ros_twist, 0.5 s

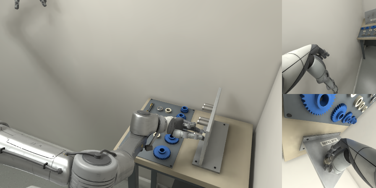R 783 -430 116, 60 -80 0, 70 52 -50, 23, tips 15 31 134, 25 70 136, 7 70 135, -11 46 60. L 396 404 451, 0 0 -100, -100 0 0, 104, tips 9 10 133, 25 -112 135, 6 -113 135, -11 -113 131. Base. Camera 280 -862 758, 40 71 -58, 87 -49 0

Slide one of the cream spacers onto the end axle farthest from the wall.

right_twist: {linear: {x: -0.004, y: 0.005, z: 0.000}, angular: {x: 0.00, y: 0.00, z: 0.00}}
right_gripper: {position: 0.029}
right_thumb: {thumb_x: -0.002, thumb_y: -0.018, thumb_z: 0.003}
right_index: {index_x: 0.001, index_y: 0.014, index_z: 0.000}
right_middle: {middle_x: 0.000, middle_y: 0.014, middle_z: 0.002}
right_ring: {ring_x: 0.000, ring_y: 0.000, ring_z: 0.000}
left_twist: {linear: {x: 0.000, y: 0.001, z: 0.000}, angular: {x: 0.00, y: 0.00, z: 0.00}}
left_gripper: {position: 0.104}
left_thumb: {thumb_x: 0.000, thumb_y: 0.000, thumb_z: 0.000}
left_index: {index_x: 0.000, index_y: 0.000, index_z: 0.000}
left_middle: {middle_x: 0.000, middle_y: 0.000, middle_z: 0.000}
left_ring: {ring_x: 0.000, ring_y: 0.000, ring_z: 0.000}
cmd_vel: {linear: {x: 0.000, y: 0.000}, angular: {z: 0.000}}
